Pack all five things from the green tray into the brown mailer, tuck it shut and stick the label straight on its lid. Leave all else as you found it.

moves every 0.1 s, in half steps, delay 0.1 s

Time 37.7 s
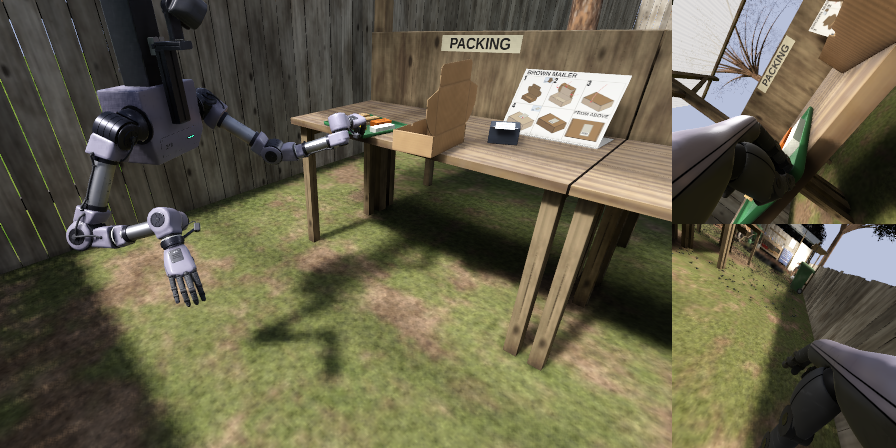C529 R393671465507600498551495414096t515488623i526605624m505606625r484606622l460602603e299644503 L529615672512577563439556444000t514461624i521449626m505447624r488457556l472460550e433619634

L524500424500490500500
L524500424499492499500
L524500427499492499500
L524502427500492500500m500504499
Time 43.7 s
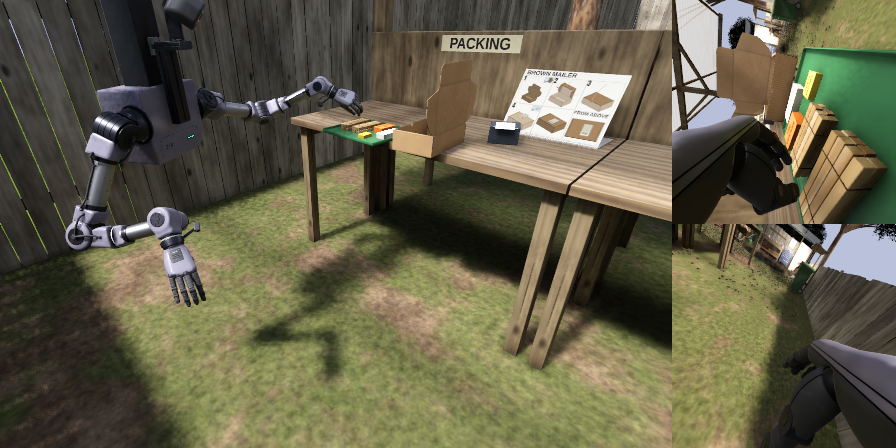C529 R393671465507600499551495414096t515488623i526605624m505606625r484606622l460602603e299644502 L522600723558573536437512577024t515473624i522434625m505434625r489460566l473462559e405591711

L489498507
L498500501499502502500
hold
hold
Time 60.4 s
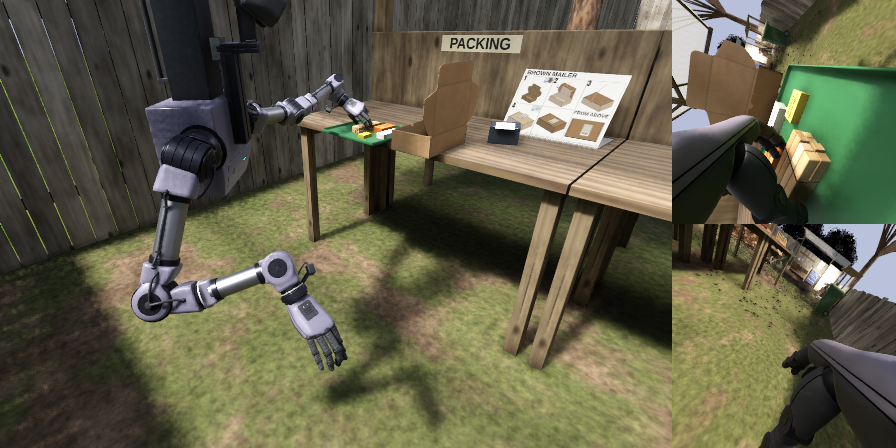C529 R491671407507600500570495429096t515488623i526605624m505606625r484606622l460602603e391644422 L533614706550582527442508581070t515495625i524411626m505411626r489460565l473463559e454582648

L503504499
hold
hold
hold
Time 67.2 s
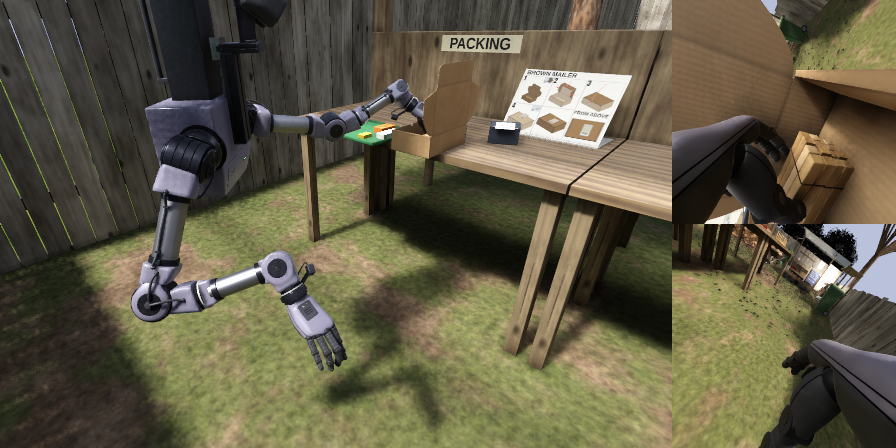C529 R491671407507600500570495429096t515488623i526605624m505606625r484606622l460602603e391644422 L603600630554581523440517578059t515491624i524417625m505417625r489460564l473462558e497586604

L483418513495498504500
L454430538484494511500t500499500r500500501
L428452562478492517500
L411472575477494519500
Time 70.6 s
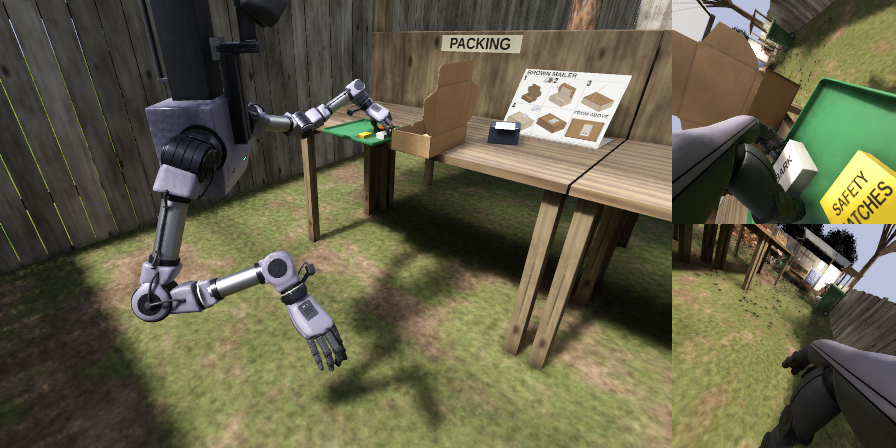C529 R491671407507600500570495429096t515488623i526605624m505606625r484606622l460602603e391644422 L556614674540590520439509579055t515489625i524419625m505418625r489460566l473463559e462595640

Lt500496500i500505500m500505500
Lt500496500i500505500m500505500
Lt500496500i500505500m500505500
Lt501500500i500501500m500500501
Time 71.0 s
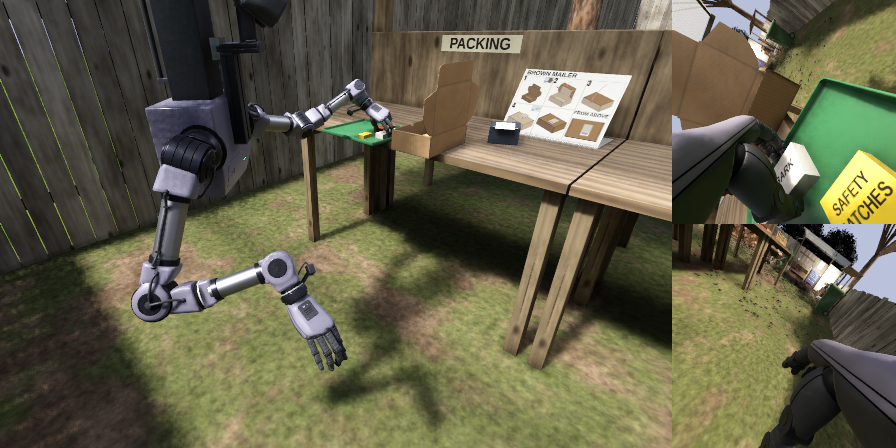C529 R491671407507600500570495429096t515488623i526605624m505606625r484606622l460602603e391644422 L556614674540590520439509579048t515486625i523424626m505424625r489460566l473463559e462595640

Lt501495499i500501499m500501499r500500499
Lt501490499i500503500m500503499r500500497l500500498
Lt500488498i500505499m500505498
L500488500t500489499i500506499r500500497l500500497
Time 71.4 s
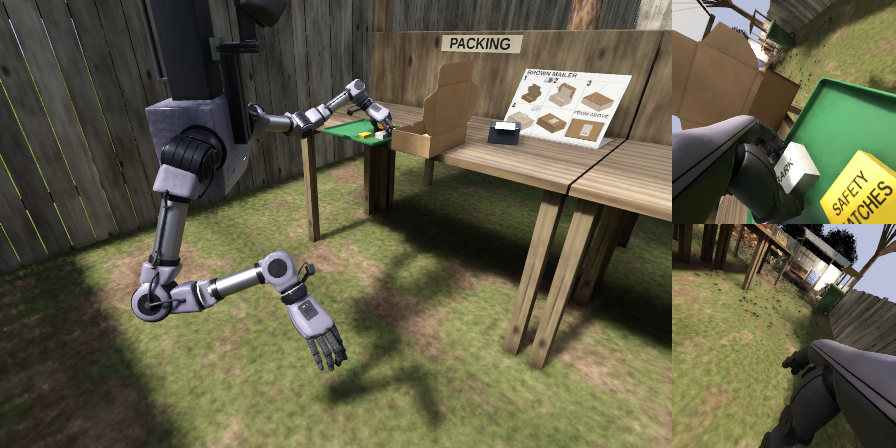C529 R491671407507600500570495429096t515488623i526605624m505606625r484606622l460602603e391644422 L556614674540590520439509579046t515484624i523424625m505423625r489460564l473462558e462595640

L500464500t500488499i499507499m500507499r500500497
L502436497r500500497l500500498
L503414490500498500500r500500497l500500498
L513408470501496503500t501488498r500499497l500500498
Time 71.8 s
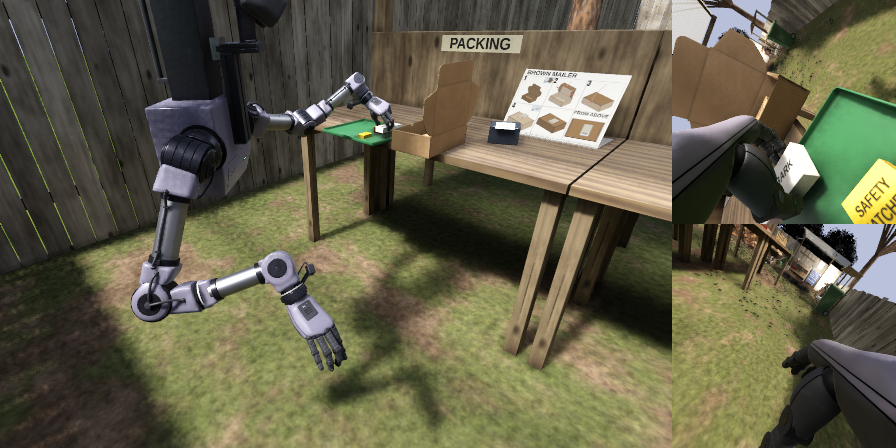C529 R491671407507600500570495429096t515488623i526605624m505606625r484606622l460602603e391644422 L556602673540590520439509579045t514485625i523425625m505424625r489460560l473462555e466590639

L527414446501496503500
L542434425502496501500r500499498l500499498
L550454416504498498500
L559470409503502495500
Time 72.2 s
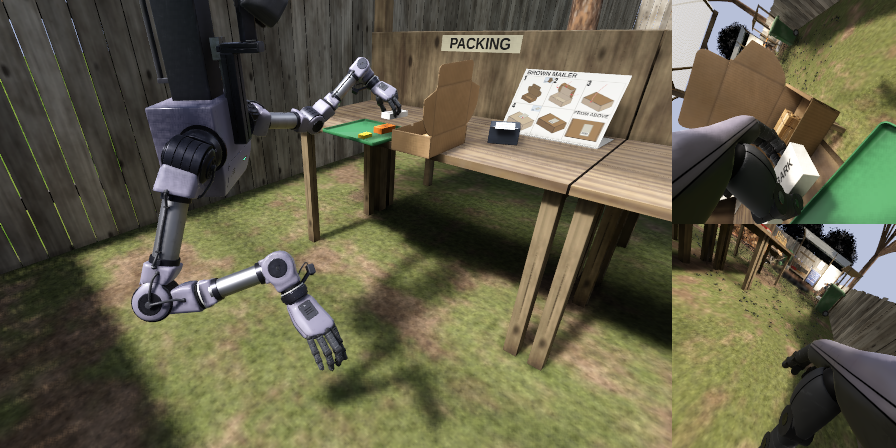C529 R491671407507600500570495429096t515488623i526605624m505606625r484606622l460602603e391644422 L564587659539589523437508577045t514485624i523425625m505424625r488459557l473462553e476589632

L562484409503502495500r500499499l500499499
L563498410500500496500
L565510411497496498500
L559514421497494501500r500499499l500499499
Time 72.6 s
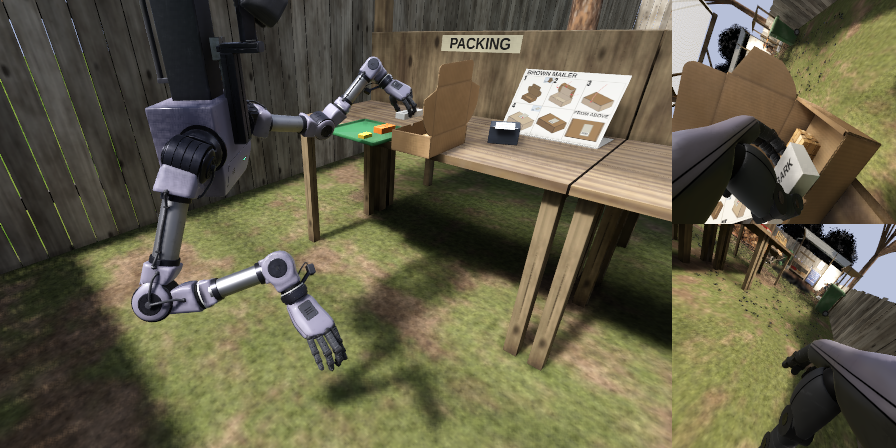C529 R491671407507600500570495429096t515488623i526605624m505606625r484606622l460602603e391644422 L577586639541588523437509577045t514485624i523425625m505424625r488458556l472461552e487592619

L545514441498494503500
L527510463498494503500
L511504486
hold
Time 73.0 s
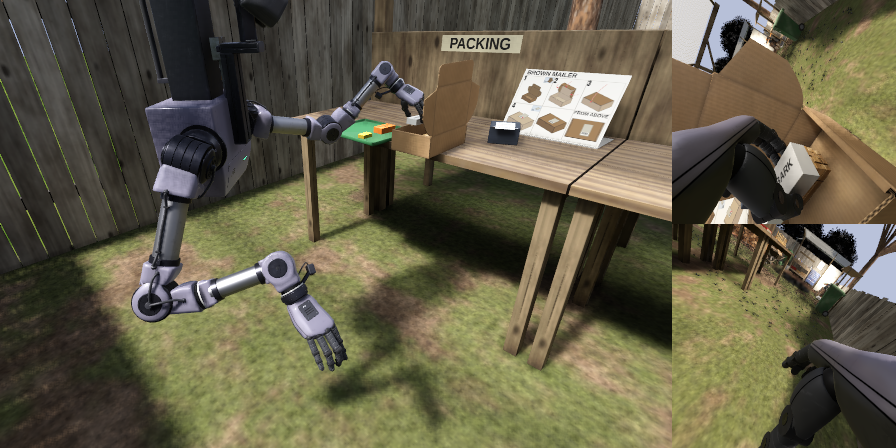C529 R491671407507600500570495429096t515488623i526605624m505606625r484606622l460602603e391644422 L583588630538589523434509574045t514485624i523425625m505424625r488457555l472460551e492592611

L499500502
hold
L499512502
L496532502
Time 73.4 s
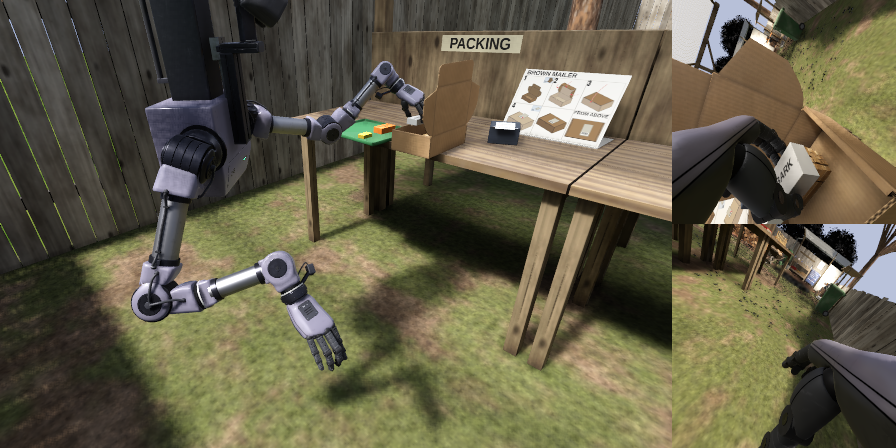C529 R491671407507600500570495429096t515488623i526605624m505606625r484606622l460602603e391644422 L583589630538589523434509574045t514485624i523425625m505424625r488457555l472460551e492593611

L494552506
L493566508
L495566504
L497556501
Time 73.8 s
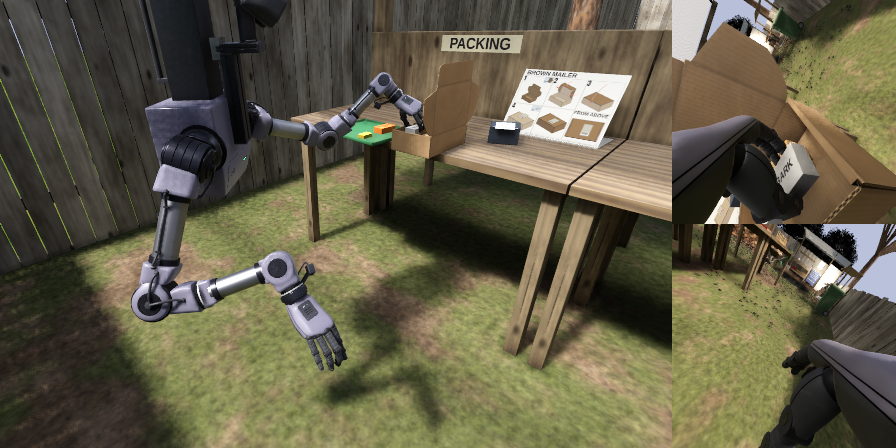C529 R491671407507600500570495429096t515488623i526605624m505606625r484606622l460602603e391644422 L582602632538589523434509574045t514485624i523425625m505424625r488457555l472460551e487601613

L501544498
L504550498
L501560494
L500572493
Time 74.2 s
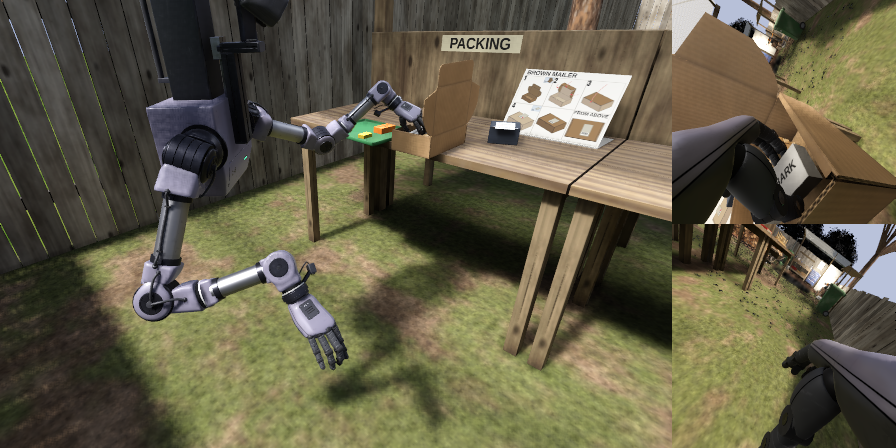C529 R492671408507600500570495429096t515488623i526605624m505606625r484606622l460602603e391644422 L583607632542588523434512574045t515487624i523427625m505427624r488457555l472460551e484605615

L499562490
hold
hold
hold
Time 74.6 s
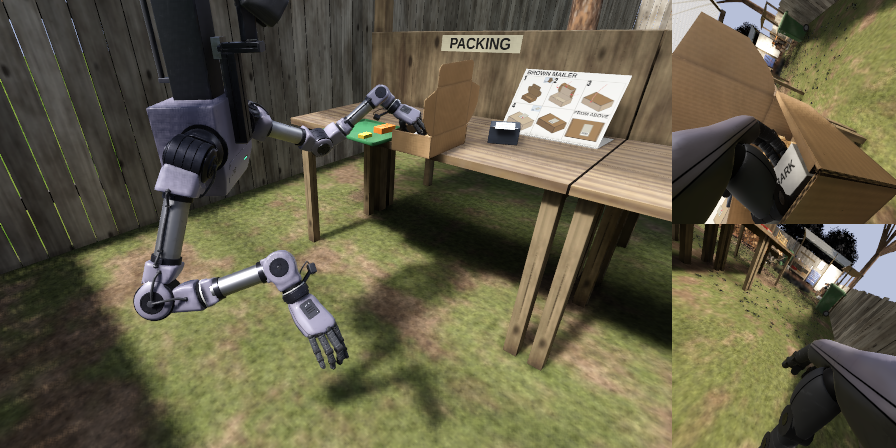C529 R492671409507600500570495429096t515488623i526605624m505606625r484606622l460602603e391644422 L583607632545587521435516574045t515487624i523427625m505427623r488457555l472460551e482607616

Lt501489499i500503500m500502501
Lt500496500i500501500m500501500
L499558490t500501500i500499500m500499500
Lm500498501
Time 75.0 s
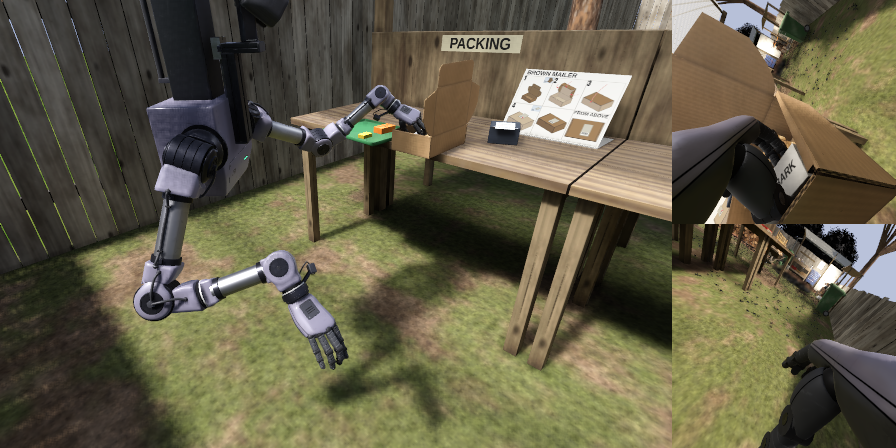C529 R492671409507600500570495429096t515488623i526605624m505606625r484606622l460602603e391644422 L584607632545587521435516574047t515489624i523427625m505428621r488457555l472460551e482607616

Li500498500m500497502
Lt500499500m500496503
Lt500501500i500497500m500493503
Lm500492504
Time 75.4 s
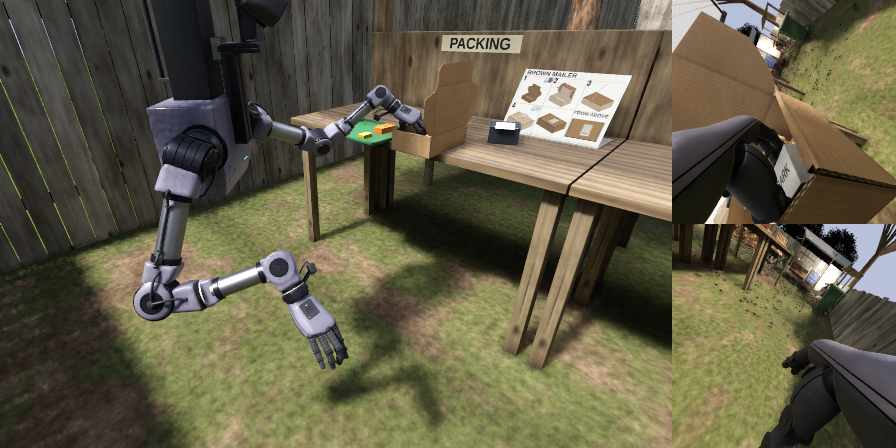C529 R492671409507600500570495429096t515488623i526605624m505606625r484606622l460602603e391644422 L584607632545587521435516574050t515491624i523424625m505428620r488457555l472460551e482607616

L497552489m500492505
L500530488t499500500m500491505
L503502488m500490506
L505468487t500499500
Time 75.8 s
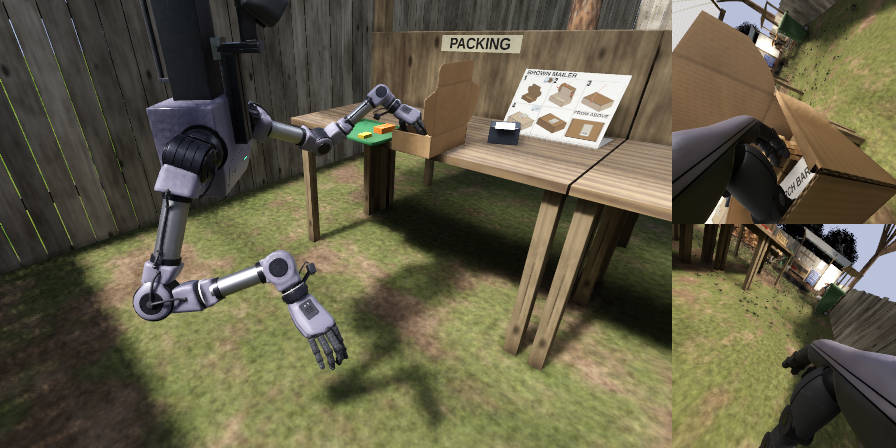C529 R491671408507600500570495429096t515488623i526605624m505606625r484606622l460602603e391644422 L583607631542588521434513574054t514492624i523423625m505423624r488457555l472460551e484605615

L507434492t500498500m500494502
L506412506i500497500m500501499r500501503l500501503
L499420521t500498500i500496500r500501505l500501504
L482452554509498501500t500498500r500501505l500501504
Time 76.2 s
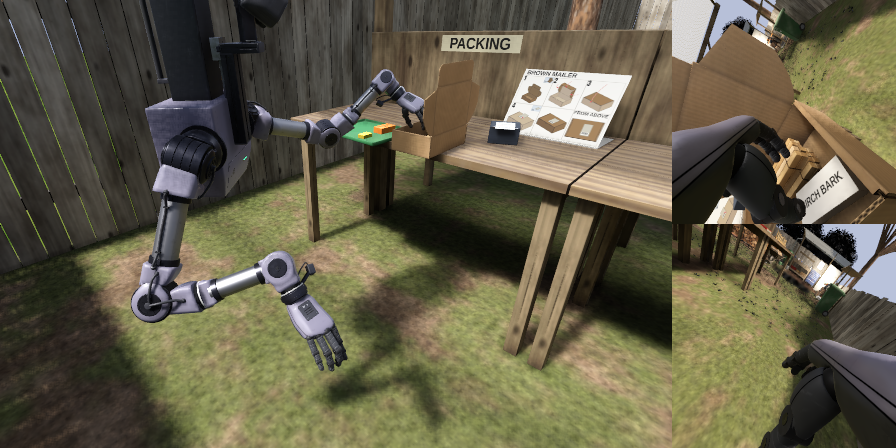C529 R491671407507600500570495429096t515488623i526605624m505606625r484606622l460602603e391644422 L584591632539589523434509575055t515490624i523420625m505419625r488458558l473461554e491593611

L465486591512498500500r500501506l500501504
L454512608513498501500r500501505l500501504
L452524611514498499500r500501504l500501503
L453534607516500500500
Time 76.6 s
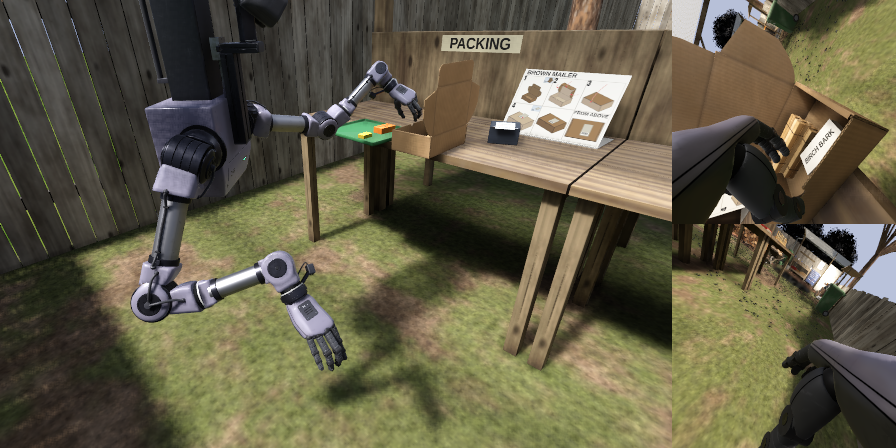C529 R491671407507600500570495429096t515488623i526605624m505606625r484606622l460602603e391644422 L576592654539587532433502574054t515488624i524419625m505419625r489459565l473462558e485590622

L451538601516502500500l500500501
L451542601516502500500m500499501
L450542603517502499500
L448532602517502499500
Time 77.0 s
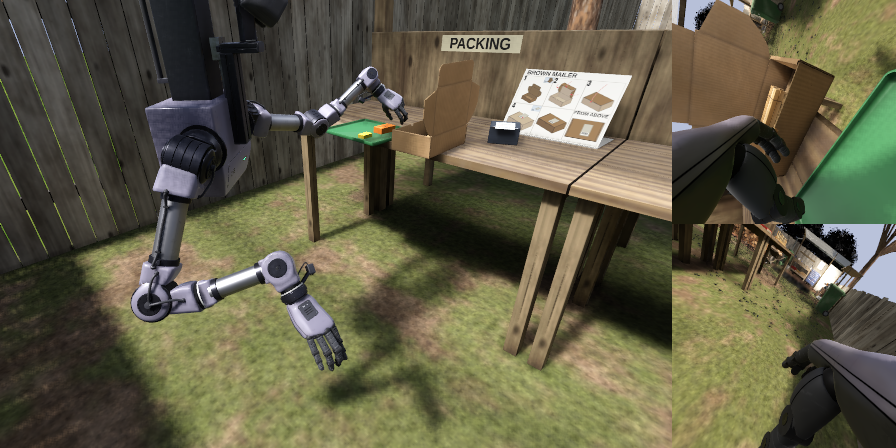C529 R491671407507600500570495429096t515488623i526605624m505606625r484606622l460602603e391644422 L566600676539582541434494575055t515488624i524419625m505418625r489460566l473462559e476590631

L448522602520500498500
L457512579515498498500
L467506559510498499500
L483502529
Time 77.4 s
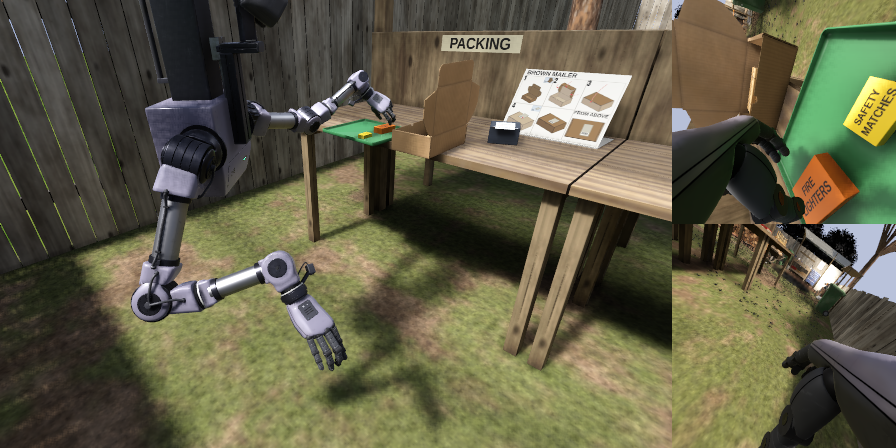C529 R491671407507600500570495429096t515488623i526605624m505606625r484606622l460602603e391644422 L557603695540577550434487574055t515488624i524419625m505418626r489460566l473462559e470588637

L495500509503498499500
L500500500
hold
L500502500t500501500i500498500m500499500
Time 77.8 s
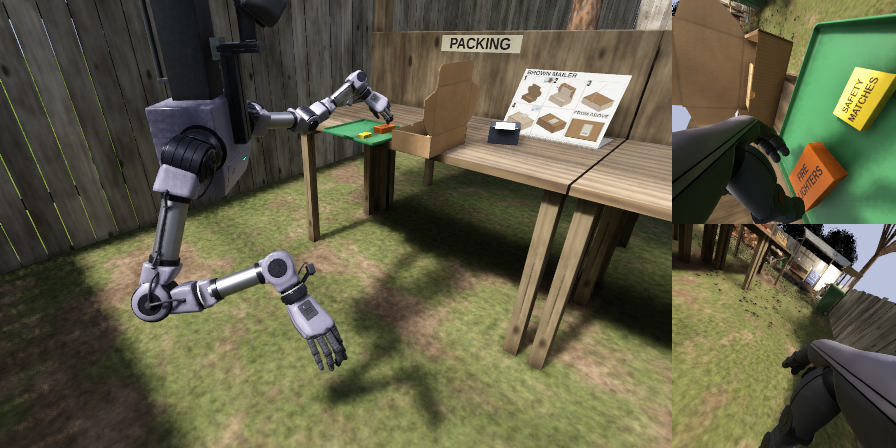C529 R491671407507600500570495429096t515488623i526605624m505606625r484606622l460602603e391644422 L556603696540576551433486573055t515488624i524419625m505418626r489460566l473462559e469588638

L502510501t500505500i501494500m500495500
L503518502t500508500i501491500m500492500
L502524504
L501526503
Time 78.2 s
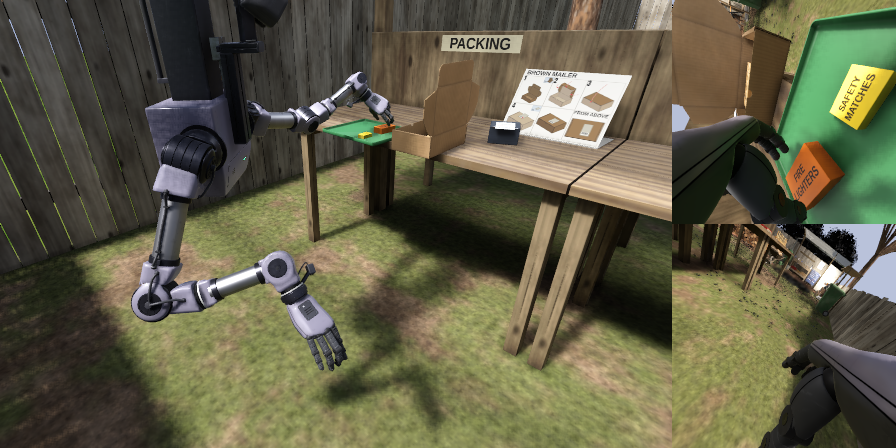C529 R491671407507600500570495429096t515488623i526605624m505606625r484606622l460602603e391644422 L557606696540576551433486573069t515495624i524410625m505411626r489460566l473462559e469589638

L501526505
L501526505
L502524504500502500500
L502526504
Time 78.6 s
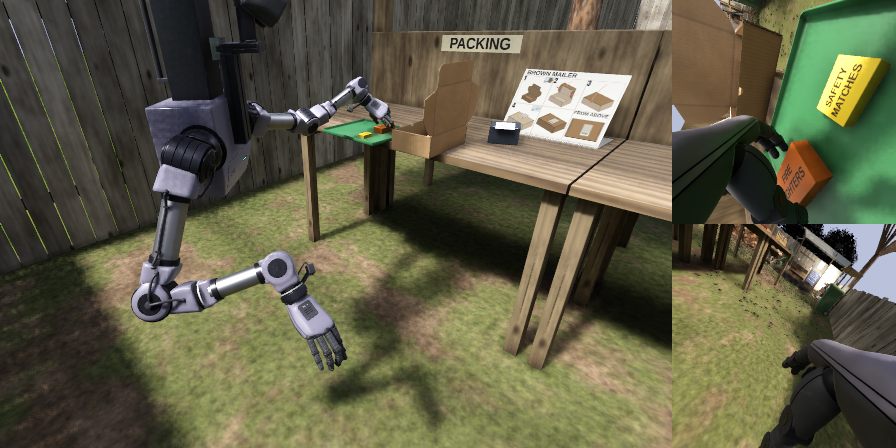C529 R491671407507600500570495429096t515488623i526605624m505606625r484606622l460602603e391644422 L557612697540576551434486573071t514496624i524410625m505410626r489460566l473462559e468590638

L502526504
L501526505
L500532504
L496536502
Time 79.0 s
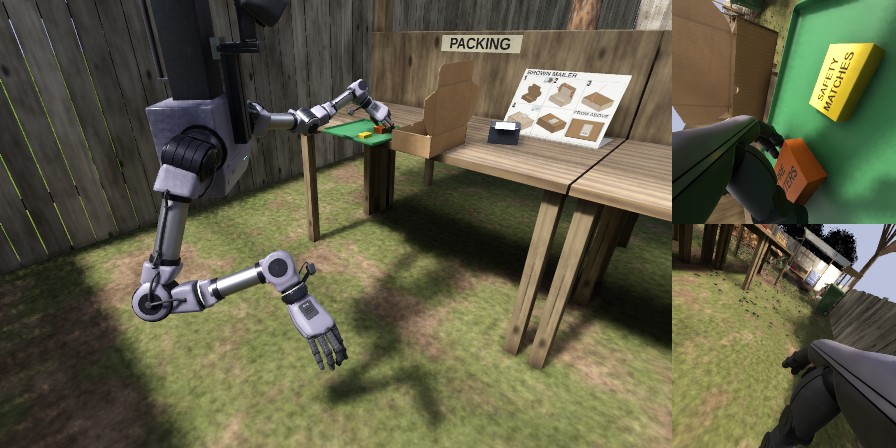C529 R492671408507600500570495429096t515488623i526605624m505606625r484606622l460602603e391644422 L558614698543575550434488574071t514496624i524410625m505410626r489460566l473462559e468590638

L496536500i500499501
hold
hold
Li500498501
